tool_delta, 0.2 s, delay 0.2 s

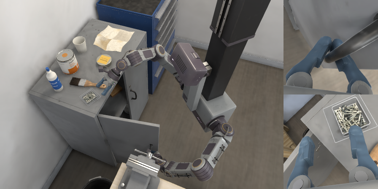R -258 967 715, -69 57 -45, -55 0 84, 51. L -10 1391 513, -46 59 66, 82 -1 58, 0. Camera 1464, -3 82 57, 100 4 0

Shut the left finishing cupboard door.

R471498452500499500521 L499500499500500500501
